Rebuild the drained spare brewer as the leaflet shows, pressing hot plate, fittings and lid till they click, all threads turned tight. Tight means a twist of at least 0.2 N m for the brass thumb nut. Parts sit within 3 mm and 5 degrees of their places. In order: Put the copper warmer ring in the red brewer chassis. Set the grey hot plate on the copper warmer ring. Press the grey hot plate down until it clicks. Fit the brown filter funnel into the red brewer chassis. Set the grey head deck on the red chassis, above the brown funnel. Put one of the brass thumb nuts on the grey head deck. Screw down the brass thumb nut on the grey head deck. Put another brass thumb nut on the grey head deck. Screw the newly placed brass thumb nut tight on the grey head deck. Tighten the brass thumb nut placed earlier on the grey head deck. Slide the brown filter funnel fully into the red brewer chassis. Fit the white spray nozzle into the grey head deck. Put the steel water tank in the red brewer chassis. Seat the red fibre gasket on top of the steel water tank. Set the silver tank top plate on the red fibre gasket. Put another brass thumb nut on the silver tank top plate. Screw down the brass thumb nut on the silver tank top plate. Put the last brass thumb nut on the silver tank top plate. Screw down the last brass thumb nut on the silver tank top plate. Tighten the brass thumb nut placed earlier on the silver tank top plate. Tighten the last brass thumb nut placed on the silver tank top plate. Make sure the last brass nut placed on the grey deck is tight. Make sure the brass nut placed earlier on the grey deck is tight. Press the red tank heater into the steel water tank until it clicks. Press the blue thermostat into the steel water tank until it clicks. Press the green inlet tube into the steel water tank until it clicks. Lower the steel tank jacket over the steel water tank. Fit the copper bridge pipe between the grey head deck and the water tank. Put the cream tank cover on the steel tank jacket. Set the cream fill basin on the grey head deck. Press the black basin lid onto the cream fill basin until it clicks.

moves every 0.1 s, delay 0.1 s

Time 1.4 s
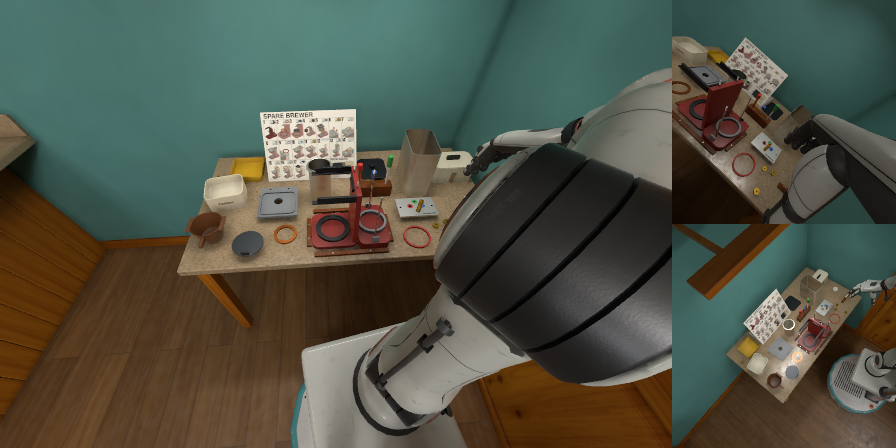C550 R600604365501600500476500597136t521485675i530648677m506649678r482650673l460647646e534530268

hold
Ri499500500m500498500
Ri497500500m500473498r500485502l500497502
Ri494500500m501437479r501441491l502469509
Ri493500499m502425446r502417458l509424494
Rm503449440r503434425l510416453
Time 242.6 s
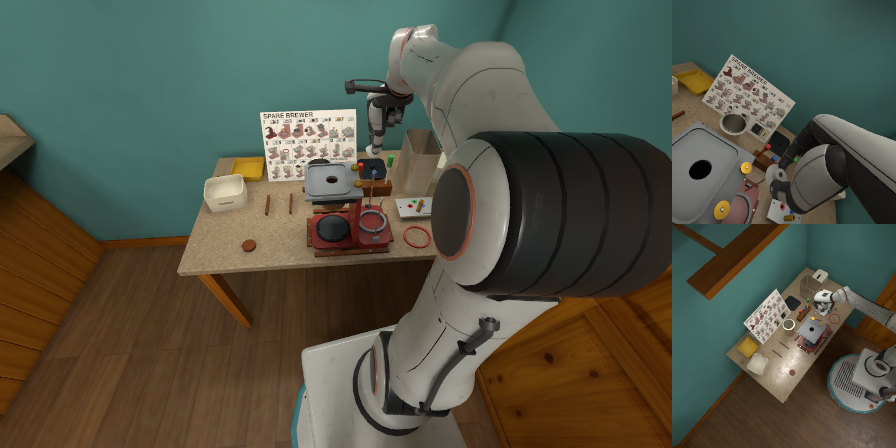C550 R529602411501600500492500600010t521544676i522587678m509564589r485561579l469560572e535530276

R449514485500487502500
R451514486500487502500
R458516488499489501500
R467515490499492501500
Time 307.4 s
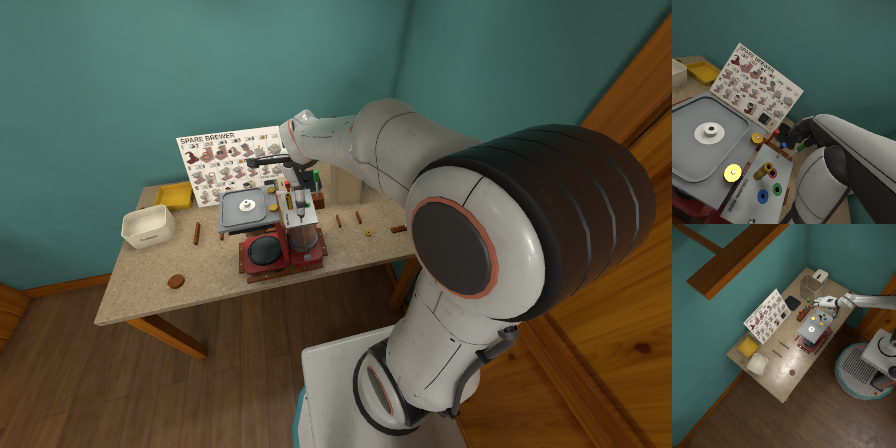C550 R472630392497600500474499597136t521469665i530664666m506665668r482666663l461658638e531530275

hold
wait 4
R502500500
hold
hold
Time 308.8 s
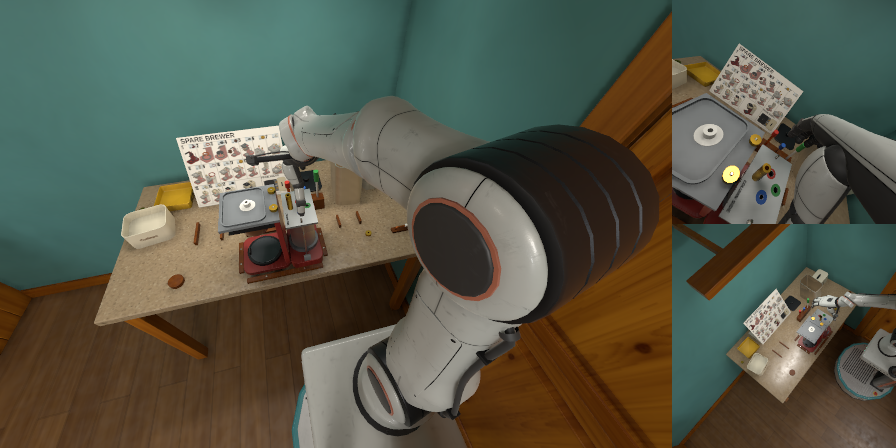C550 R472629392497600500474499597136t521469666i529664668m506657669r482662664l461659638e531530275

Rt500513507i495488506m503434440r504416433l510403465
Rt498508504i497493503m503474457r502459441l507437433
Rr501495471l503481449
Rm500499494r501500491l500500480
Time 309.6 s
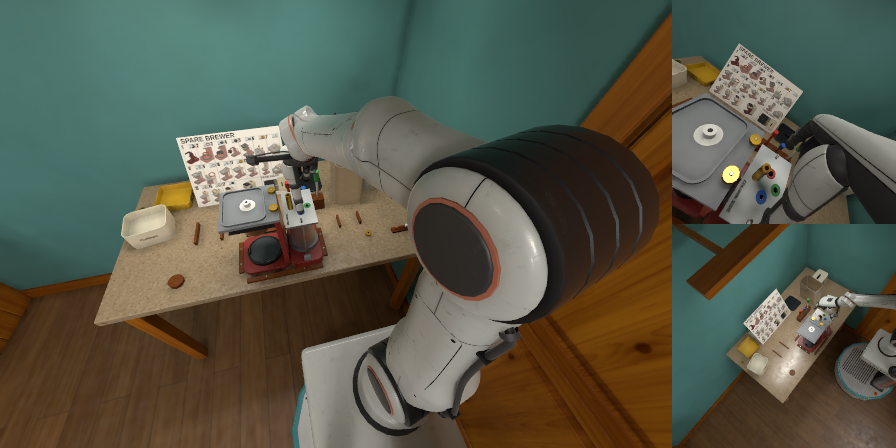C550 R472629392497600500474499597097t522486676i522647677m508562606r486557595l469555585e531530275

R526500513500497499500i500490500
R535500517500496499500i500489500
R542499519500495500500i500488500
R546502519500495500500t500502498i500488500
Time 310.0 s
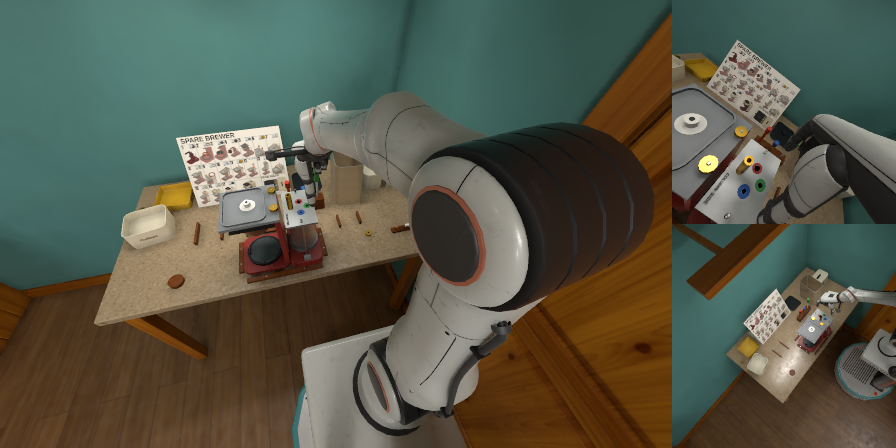C550 R483629398498600500470500595074t522502678i522631678m508562606r486557594l470555585e532530277

R546508516500495499500t500508500i500489500
R541517512500495499500t500511500i500488500
R538526508501496499500t500511500i500488500
R534534505501497499500t500510500i500488500
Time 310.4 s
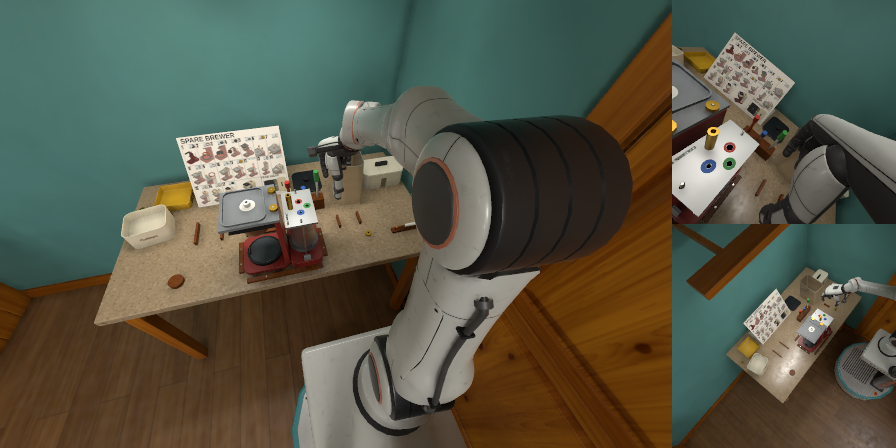C550 R499632404498600499463500593062t522506677i522617678m508562606r486557594l470555585e533531282

R531539503501497499500t500510500i500488500
R530543502500497499500t500510500i500494500
R530543501501497499500t500510500i500494500
R530544500501497499500t499511500i499496500
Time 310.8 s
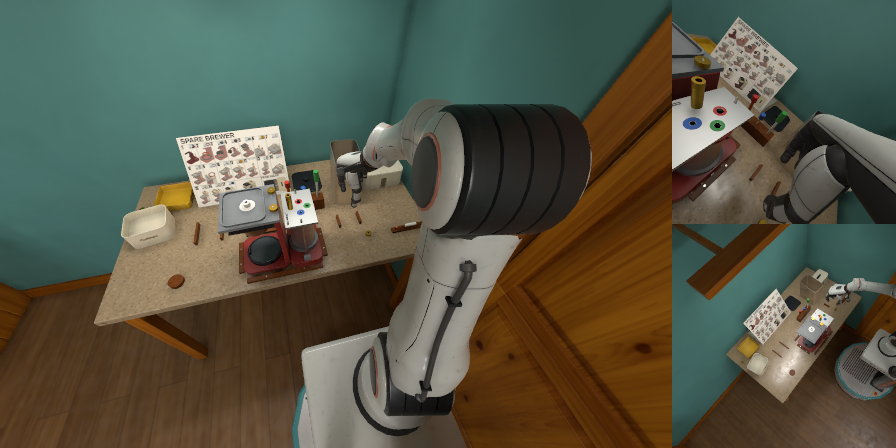C550 R515649407499600499458501591039t522521677i522601678m508562605r486557594l470555585e535533291

R530543498t499511500
R529542498501498499500t500507499i500491498m500500499r500500498l500501499
R527542497501497499500t500501500i500499500m501500500r500500499l500501500
R524540497t500503499i500497499
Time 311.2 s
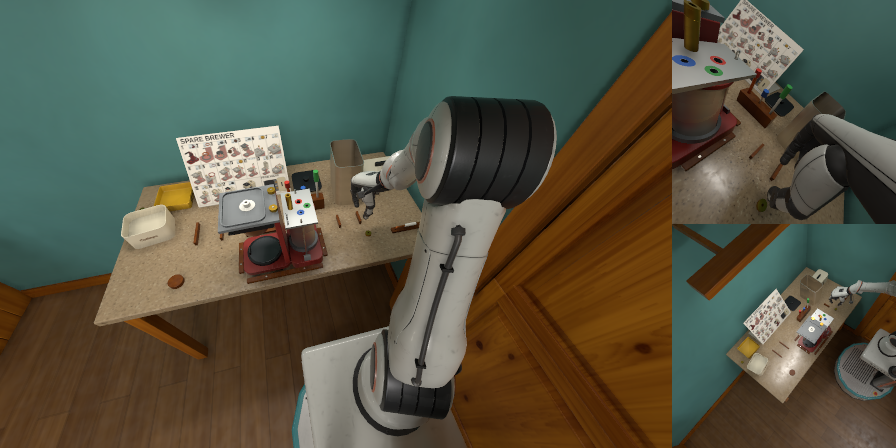C550 R528669407500600499454501589023t521534677i522596678m509562605r486557594l470555584e539537303

R518536497500498500500t501512498i501491498m500500497r500500497l500500498
R512527498t500501500i499502500m499500501r500500501l500499500
R506518499501499499500i499505501
R502509499r500500502
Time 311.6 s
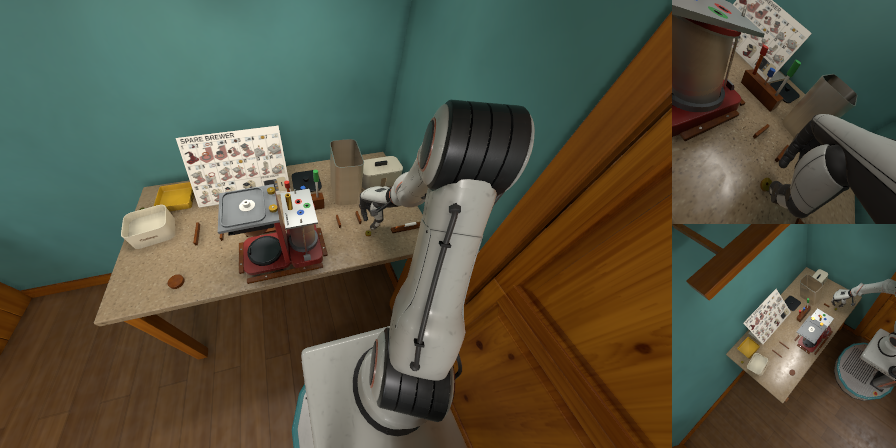C550 R536685407499600499451501587014t522541675i522590677m509561603r486557592l469556583e544543314

R500504498
hold
Ri500501500
hold
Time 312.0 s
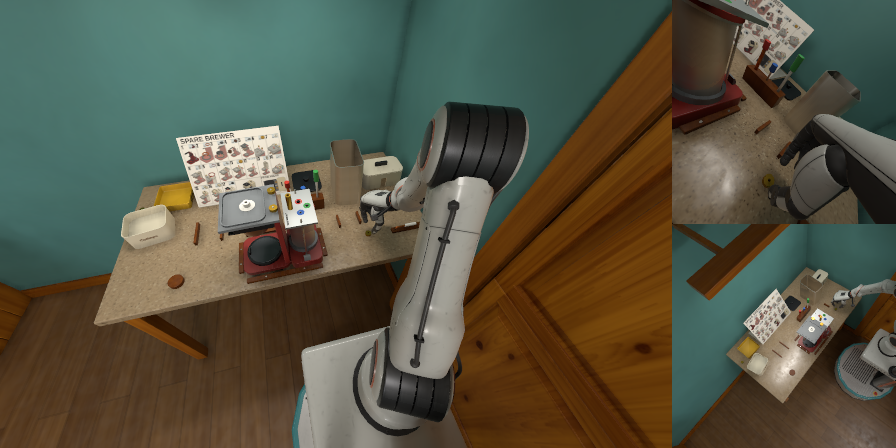C550 R537688407500600500451501587022t521536676i522596678m509562606r486557594l469555584e544545316

hold
hold
R499498499
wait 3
R500504500
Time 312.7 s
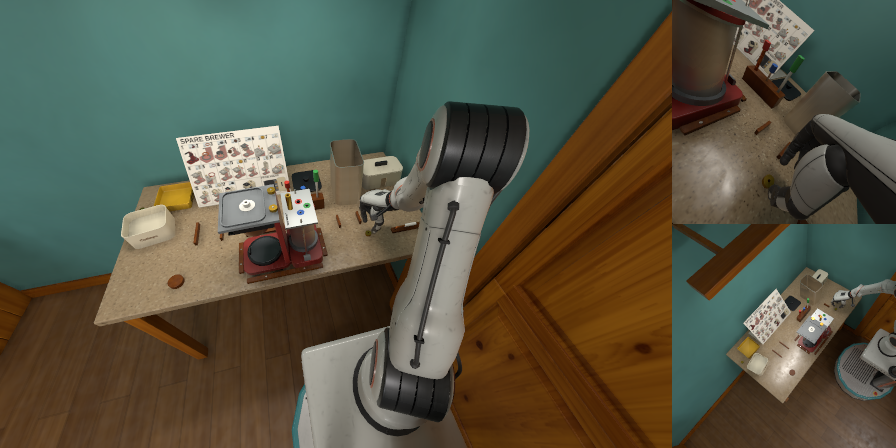C550 R536687407500600500451501587022t521536676i522596678m509562606r486557594l469555584e544544315

R500510500
R500517500
R501520500
R501519500
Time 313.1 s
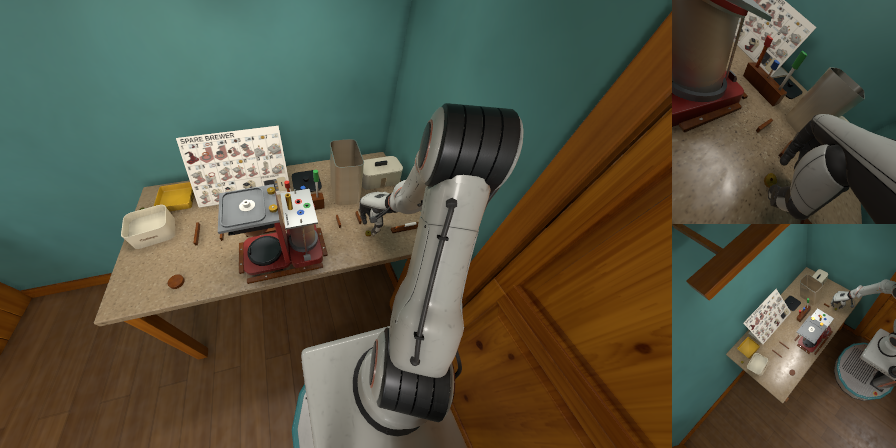C550 R536690407500600499451501587022t521536676i522596678m509562606r486557594l469555584e545546319

R500514500
R500509499
R500505499
R500502499
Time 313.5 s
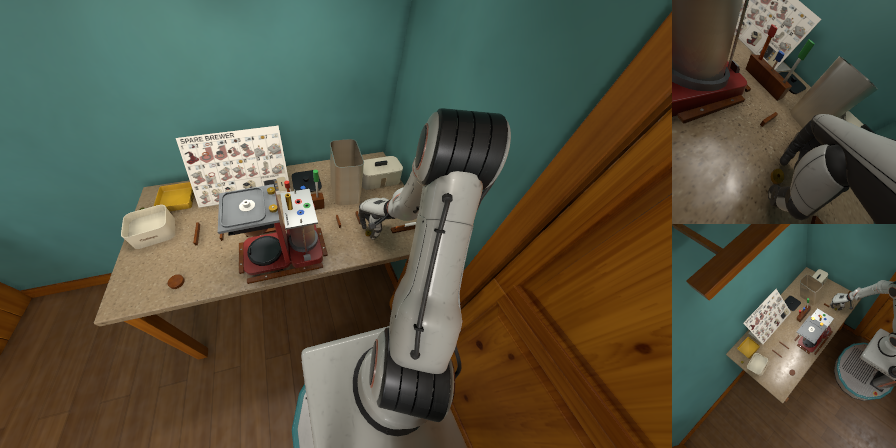C550 R536699407500600499451501587022t521536676i522597678m509562606r486557594l469555584e546550323

hold
hold
hold
R500500499
hold
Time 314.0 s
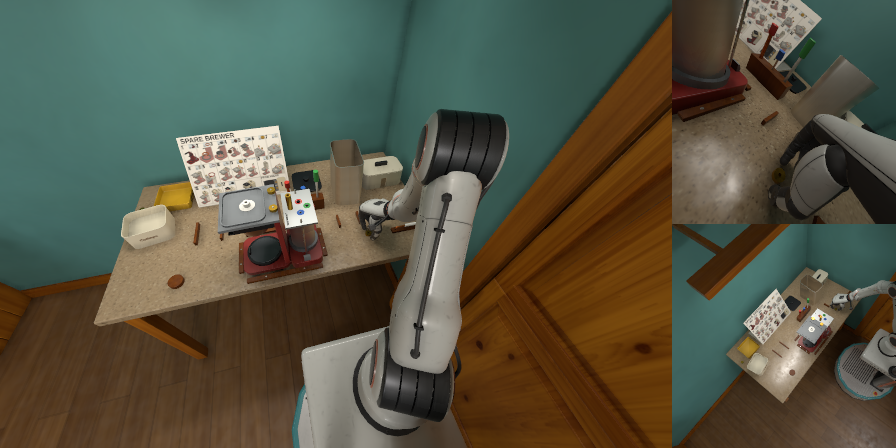C550 R536699407500600500451501587022t521536676i522597678m509562606r486557594l469555584e546550324

R500501499
hold
hold
R500500499
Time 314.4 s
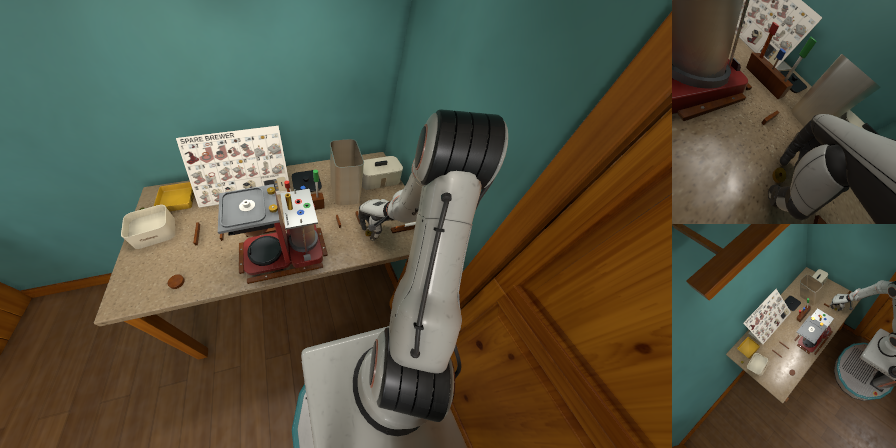C550 R536700407500600500451501587022t521536676i522597678m509562606r486557594l469555584e546551324

hold
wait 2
Rt500505500i499496500
hold
Rt500504500i500496500
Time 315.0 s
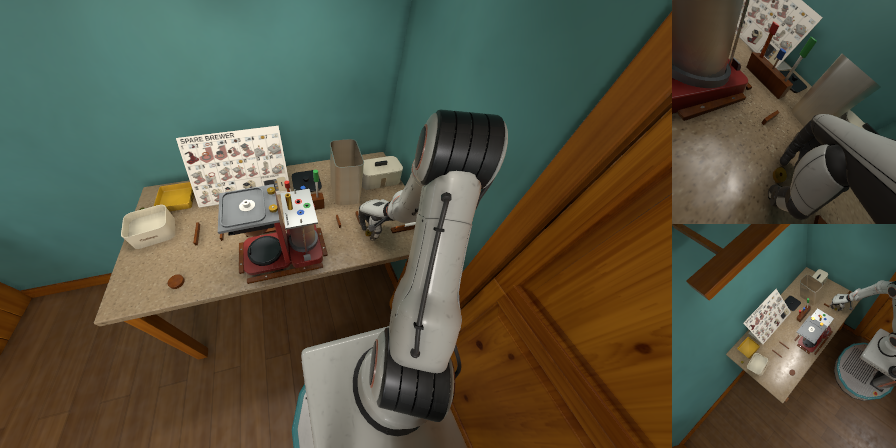C550 R536700407500600500451501587021t521537676i522596678m509562606r486557594l469555584e546551324

Rt500504500i501495500
Rt500504500i501495500
Rt500504500i501495500
Rt500504500i501495500m499501500
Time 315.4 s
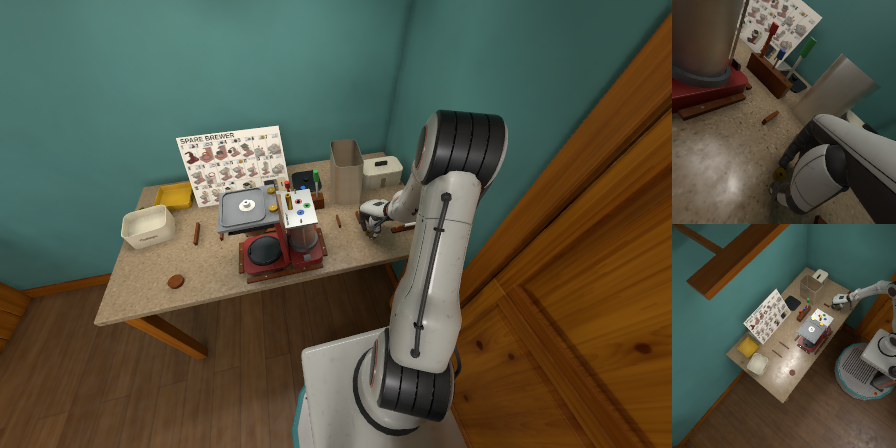C550 R536700407500600500451501587012t521543676i522590678m509561606r486557594l469555584e546551324

Rt500501500i500495500
Rt500502499i500497499
Rt500507498i500493497m500500497r500501497l501501498
R501501499t501512497i500490497m501500495r500500496l501501496
